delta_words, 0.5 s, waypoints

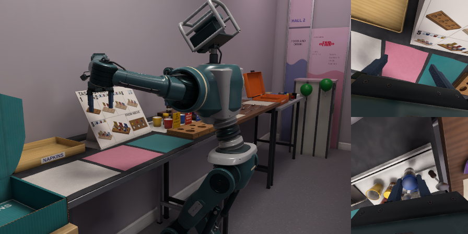R -43 299 2011, 0 100 -1, 68 1 73, 36. L -332 220 1348, 0 100 0, 52 0 86, 110. Base. Camera 1263, 0 19 98, 100 0 0

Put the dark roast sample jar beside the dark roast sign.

R right 5 up 83 near 4 cw 1 close 4 B500500500
